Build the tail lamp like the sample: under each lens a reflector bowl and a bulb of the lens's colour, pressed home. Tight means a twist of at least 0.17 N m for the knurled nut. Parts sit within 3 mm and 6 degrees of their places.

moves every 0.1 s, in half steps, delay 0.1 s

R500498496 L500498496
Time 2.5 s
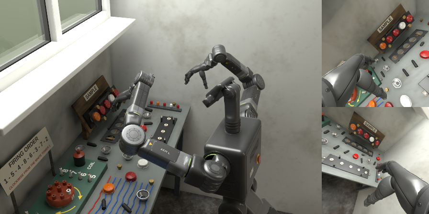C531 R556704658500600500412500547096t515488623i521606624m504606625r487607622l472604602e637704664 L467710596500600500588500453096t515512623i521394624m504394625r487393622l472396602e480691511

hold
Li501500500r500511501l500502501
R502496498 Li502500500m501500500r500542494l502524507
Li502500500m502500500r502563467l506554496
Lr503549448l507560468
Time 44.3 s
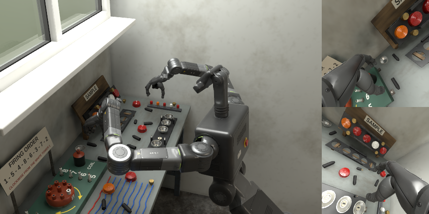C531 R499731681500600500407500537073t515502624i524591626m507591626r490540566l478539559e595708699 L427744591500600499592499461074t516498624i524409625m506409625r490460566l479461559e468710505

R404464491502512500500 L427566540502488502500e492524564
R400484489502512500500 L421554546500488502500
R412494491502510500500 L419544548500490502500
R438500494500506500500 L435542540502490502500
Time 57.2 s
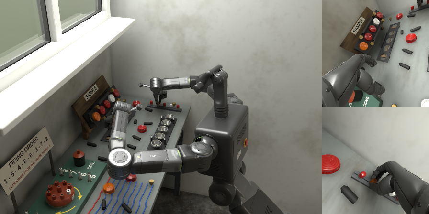C531 R505772727501600506526494596009t515535624i524559625m506559625r490540563l479539557e577719696 L453744599500600500553500415074t515498624i524409625m506409625r490460566l479461560e469713501

Rr500500497l500500498
Rm499488495r500500497l500500498
hold
Rr500501498l500501498
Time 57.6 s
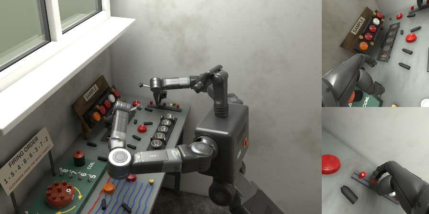C531 R505772727501600506526494596009t516535624i524559625m507559625r491540559l479539554e577719696 L453744599500600500553500415074t515498624i524409625m506409625r490460566l479461560e469713501

hold
hold
Rr499501499l500501499
R502496498
hold
Rr500501499l500501499
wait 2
R502486498
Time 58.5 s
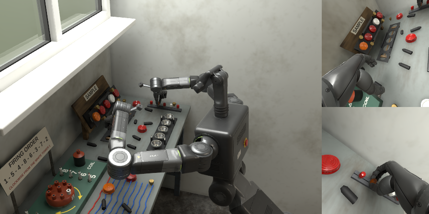C531 R505772727501600506526494596009t516535624i524559625m506559625r490542556l478542551e577719696 L453744599500600500553500415074t515498624i524409625m506409625r490460566l479461560e469713501

R502472496500498500500
R500448488500488500500
R501436472500478498500
R502438446500470500500
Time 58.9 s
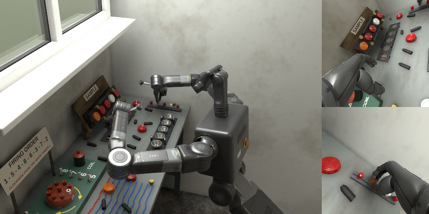C531 R505765726501600506521494598009t516535624i524559625m506559625r490542556l478542551e578717697 L453744599500600500553500415074t515498624i524409625m506409625r490460566l479461560e469713501

R500454420498464500500
R501472404498460500500
R499482398500460500500
R501492398500462500500
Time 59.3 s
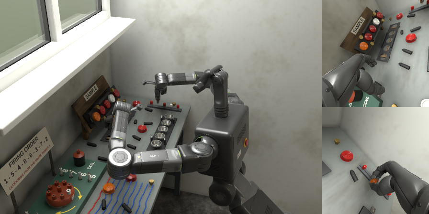C531 R505757709500600505495495600009t516535624i524559625m506559625r490542556l478542551e584713698 L453744599500600500553500415074t515498624i524409625m506409625r490460566l479461560e469713501

R499496398498462500500e504492500
R499498398498460500500
R501498398498460500500
R501500398498462500500
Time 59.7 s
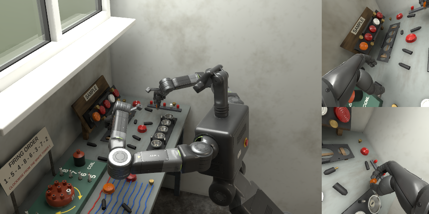C531 R505757689498600505468494595009t516535624i524559625m506559625r490542556l478542551e585712698 L453744599500600500553500415074t515498624i524409625m506409625r490460566l479461560e469712501

R499498396498462500500
R499498398500460500500
R499498400500460500500
R501498398500462502500
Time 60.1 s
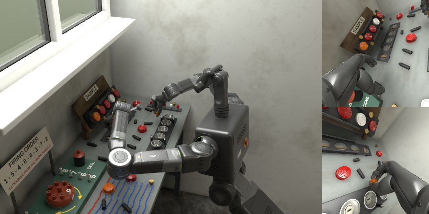C531 R504757668497600504444495582009t516535624i524559625m506559625r490542556l478542551e581712697 L453744599500600500553500415074t515498624i524409625m506409625r490460566l479461560e469712501

R501498398500462502500
R501498398500460500500
R499498400500460500500e452490483
R499498398500462500500
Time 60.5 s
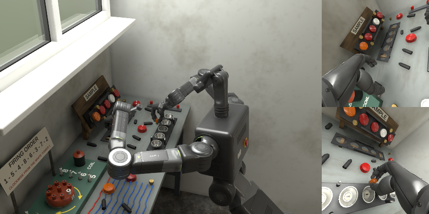C531 R504757648495600504423494564009t516535624i524559625m506559625r490542556l478542551e574712695 L453744599500600500553500415074t515498624i524409625m506409625r490460566l479461560e469712501

R501498400500462502500
R501500398500462502500t502522492m499488494r500501499 L502496500
R501506404500462502500
R500518416500466500500
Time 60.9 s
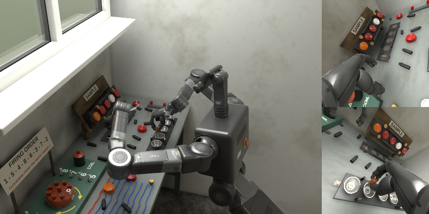C531 R504757627493600503409493541009t515534624i524558625m506559625r490543556l478542551e562710690 L453744599500600500553500415074t515498624i524409625m506409625r490460566l479461560e469713501

R500532436500474500500
R501534466500486500500
R502528488500494502500
R504516500
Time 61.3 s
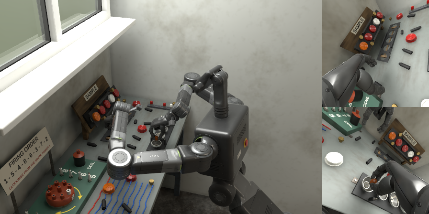C531 R504763616493600502404493526009t515534624i524558625m506559625r490543556l478542551e554714685 L453744599500600500553500415074t515498624i524409625m506409625r490460566l479461560e469713501

hold
hold
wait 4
R500498502
hold
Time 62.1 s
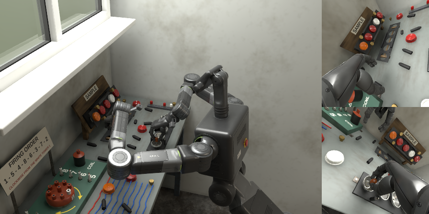C531 R504765616492600502404492526009t515534624i524558625m506559625r490543556l478542551e554715685 L453744599500600500553500415074t515498624i524409625m506409625r490460566l479461560e469713501

hold
hold
R502502500500490498500
R502508498500480498500
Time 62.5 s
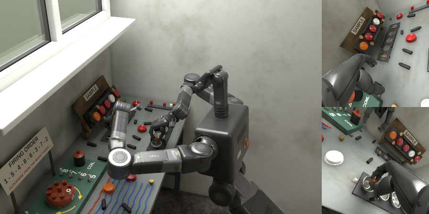C531 R504765616492600502404492525009t515534624i524558625m506559625r490543556l478542551e554715685 L453744599500600500553500415074t515498624i524409625m506409625r490460566l479461560e469713501

R502510500500480500500
R504510500500490500500
R502510500500510500500t501522491i497487495
R502510500500526500500
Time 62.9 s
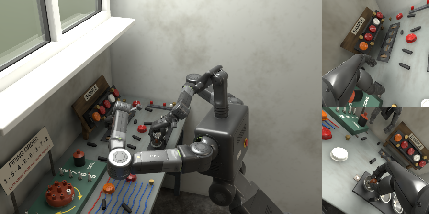C531 R504767616493600502401493516009t515534624i524558625m506559625r490543556l478542551e557716687 L453744599500600500553500415074t515498624i524409625m506409625r490460566l479461560e469713501

R502506498500536500500
R502506498500532500500
R502506500500510500500
R504508502500484500500
